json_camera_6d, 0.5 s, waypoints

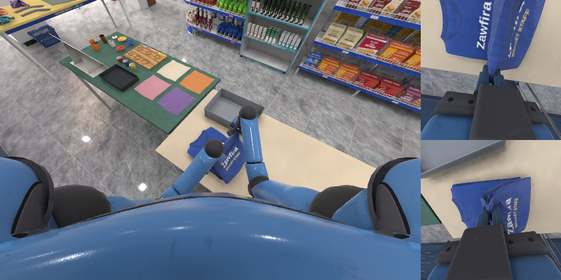R 152 -42 834, -7 34 94, 78 60 -16, 12. L 26 98 760, 4 29 96, 79 58 -21, 13. Base. Head 0 62. Camera 945, 0 -47 -88
{"right": {"position": [0.152, -0.042, 0.834], "rotation": [0.620, -0.724, 0.302, 0.782, 0.603, -0.160], "gripper": 0.012}, "left": {"position": [0.026, 0.098, 0.760], "rotation": [0.611, -0.765, 0.202, 0.790, 0.576, -0.210], "gripper": 0.013}, "base": [0.000, 0.000, 0.000], "head": [0.002, 1.083]}

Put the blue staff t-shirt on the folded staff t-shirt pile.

{"right": {"position": [0.070, -0.058, 0.951], "rotation": [0.617, -0.693, 0.373, 0.783, 0.587, -0.204], "gripper": 0.006}, "left": {"position": [-0.055, 0.082, 0.877], "rotation": [0.620, -0.695, 0.364, 0.783, 0.573, -0.241], "gripper": 0.008}, "base": [0.000, 0.000, 0.000], "head": [0.002, 1.083]}
